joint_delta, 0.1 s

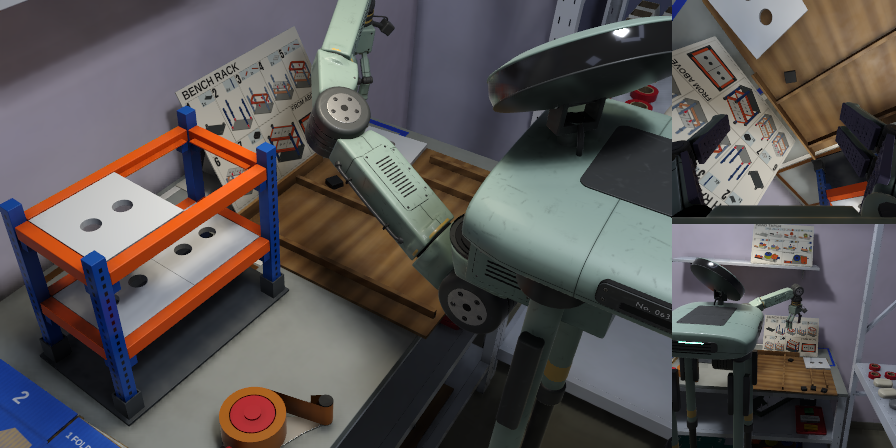R joints 3 116 81 62 79 107 57, 724 -357 286, 14 0 -99, -81 57 -12, 111. Torso joints 617. Base. Camera -35 839 1043, 42 -65 -63, -83 -56 2

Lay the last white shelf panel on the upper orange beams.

R566482542479542485592500 B500500500
